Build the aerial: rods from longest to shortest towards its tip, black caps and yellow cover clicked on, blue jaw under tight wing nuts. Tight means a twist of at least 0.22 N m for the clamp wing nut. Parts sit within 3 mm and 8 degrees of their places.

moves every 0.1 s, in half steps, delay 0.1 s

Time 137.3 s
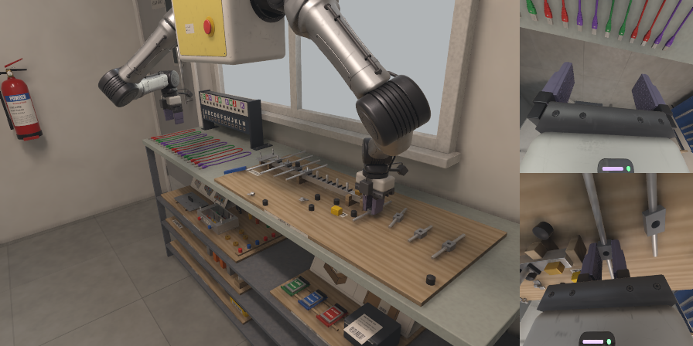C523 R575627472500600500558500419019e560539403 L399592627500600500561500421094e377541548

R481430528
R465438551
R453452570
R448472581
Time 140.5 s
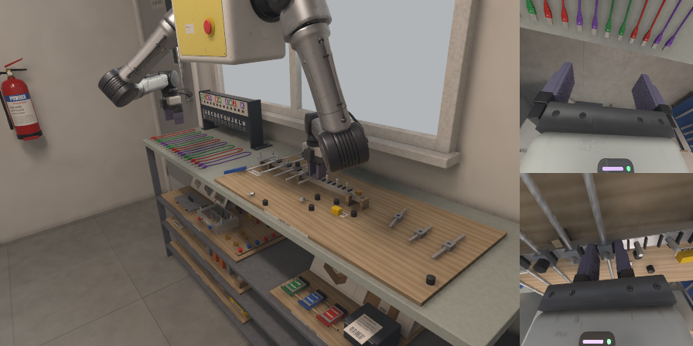C523 R542621522500600500559500419026e545569440 L399592627500600500561500421094e377541548

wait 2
R500482497
R499462494500500500503
R499450482
R496452466
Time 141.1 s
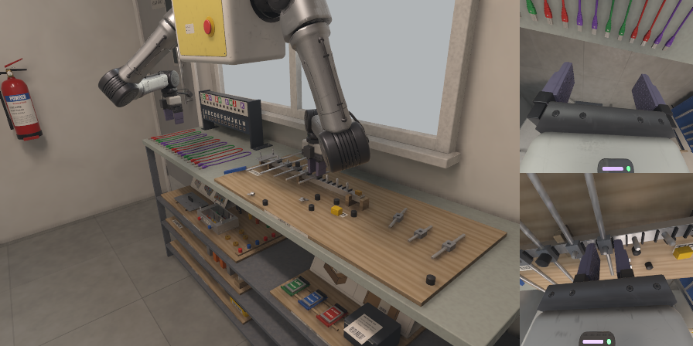C523 R542616521500600500559500419026e546568438 L399592627500600500561500421094e377541548

R493480447
R491514433
R492534435
R492536448
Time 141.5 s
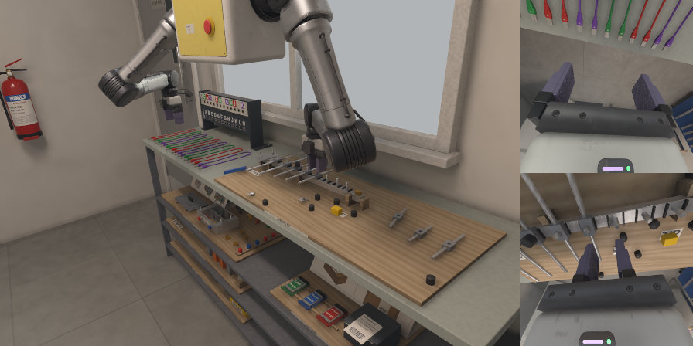C523 R540614509500600500559500419029e545563426 L399592627500600500561500421094e377541548

R495532464
R496524472
R498512483
R499504494
